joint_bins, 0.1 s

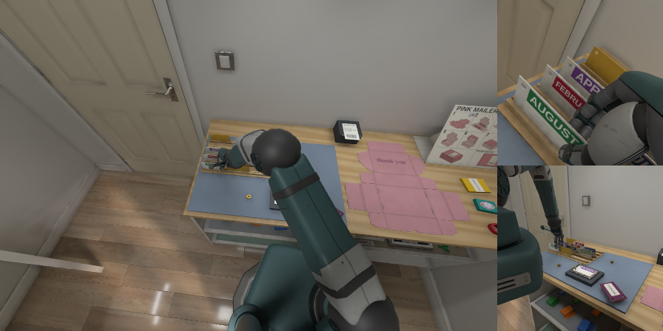R joints -55 60 89 -9 24, 409 554 70, -15 21 -97, 81 59 0, 15, tips 15 32 124, 21 62 125, 4 62 126. Torso joints 756. Base. Head 26 57. Camera 3 204 875, 48 24 -84, 44 -90 0

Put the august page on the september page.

128 128 128 128 128 37 128 130 128 128 126 128 128 126 128 128 128 128 128 128 128
